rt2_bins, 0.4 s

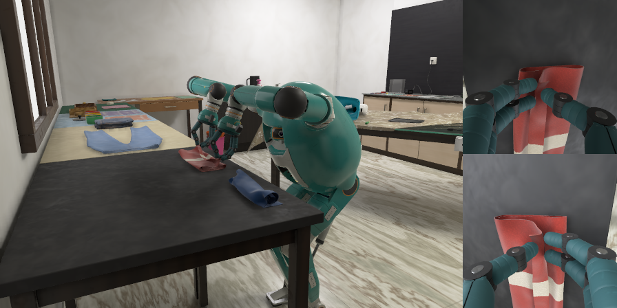R 448 -109 887, 38 -1 -93, -93 0 -38, 6, tips 0 -10 142, 12 13 145, -12 12 144. L 453 137 886, 38 1 -93, 93 1 38, 4, tips 0 10 142, 12 -11 144, -12 -12 144. Base. Camera 889 1279 1188, -38 -90 -24, -92 39 -2

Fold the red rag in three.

0 111 128 127 127 144 128 181 128 126 128 128 130 127 128 129 128 110 128 127 127 144 128 180 128 130 128 128 126 129 128 126 129 128 128 128
